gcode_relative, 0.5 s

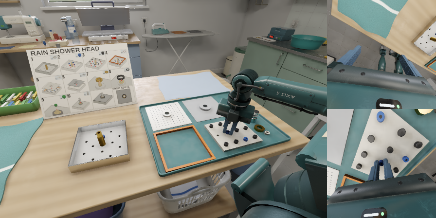R 315 -499 29, 0 -1 -100, -90 -43 0, 14. L 480 244 253, 0 0 -100, 0 -100 0, 110. Base. Head -35 36. Camera 101 -50 443, 67 -46 -59, -57 -82 0

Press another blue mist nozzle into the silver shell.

T1 G91 G1 X1.5 Y3.7 Z62.6 A0.0 B0.0 C0.0 S0.5
